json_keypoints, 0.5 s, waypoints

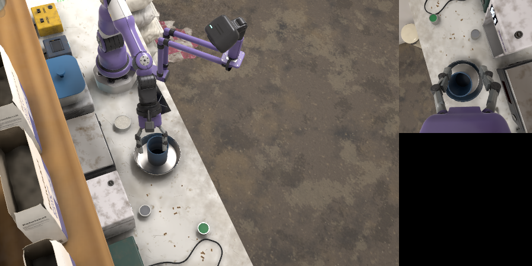R 282 275 150, 47 30 -83, 50 -86 -3, 59. Camera 792 505 1225, -49 -10 -86, -36 93 10
{"arm": {"points": [225.6, 238.5, 249.1, 262.4, 308.8, 150.8, 302.1, 240.6, 148.6]}}

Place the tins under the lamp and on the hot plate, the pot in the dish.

{"arm": {"points": [313.7, 278.2, 196.8, 358.6, 336.9, 94.1, 384.3, 261.5, 93.2]}}
